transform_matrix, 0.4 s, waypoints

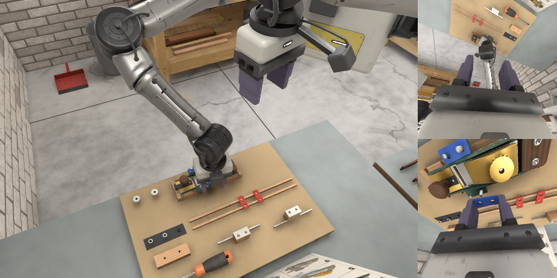R 419 -105 92, 1 0 -100, -73 69 0, 41. L 440 -1 502, 0 0 -100, 93 -36 0, 52. Base. Camera 807 115 808, -56 -33 -76, -52 86 0
right matrix: -0.687 -0.727 0.007 0.419 -0.727 0.687 0.002 -0.105 -0.006 -0.004 -1.000 0.092; gripper: 0.041
left matrix: 0.360 0.933 0.002 0.440 0.933 -0.360 0.002 -0.001 0.003 0.001 -1.000 0.502; gripper: 0.052
base: 0.000 0.000 0.000

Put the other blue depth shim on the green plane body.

right matrix: -0.571 -0.821 0.001 0.430 -0.821 0.571 0.002 -0.120 -0.003 0.000 -1.000 0.087; gripper: 0.037
left matrix: 0.360 0.933 0.002 0.439 0.933 -0.360 0.003 -0.001 0.004 0.000 -1.000 0.502
